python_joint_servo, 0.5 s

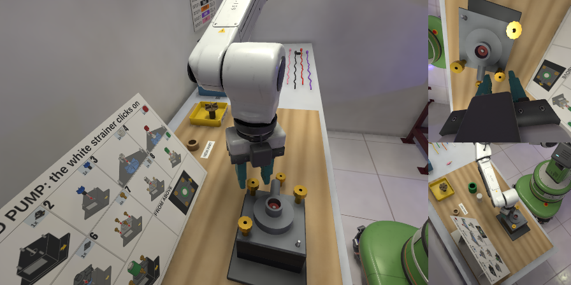R joints 30 98 -112 109 -89 66 147, 707 147 152, 0 0 -100, 94 35 0, 39. Torso joints 446. Base. Camera 691 446 494, 23 -74 -63, -97 -21 -10
arm.servo_j([0.520, 1.718, -1.958, 1.903, -1.549, 1.157, 2.557])
arm.gripper.move(0.039)
torso.move(0.446)
base.move(0.000, 0.000, 0.000)

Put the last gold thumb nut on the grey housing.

arm.servo_j([0.654, 1.758, -1.943, 2.043, -1.566, 1.156, 1.713])
